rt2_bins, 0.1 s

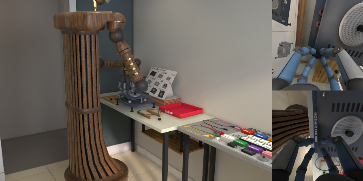R 336 -20 163, 0 0 -100, 63 -78 0, 36, tips 0 -28 179, 27 0 179, 0 28 179, -27 0 178. L 571 118 136, 0 0 -100, -59 -81 0, 25, tips 0 23 178, 22 0 177, 0 -22 178, -23 0 178. Base. Camera -1232 -2184 789, 60 77 -22, 79 -61 0

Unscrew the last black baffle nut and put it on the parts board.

0 128 128 128 128 128 128 208 128 128 128 128 128 128 128 128 128 128 128 128 128 127 128 128 128 87 213 128 130 129 131 128 128 128 125 128 125 128 128 128 128 128
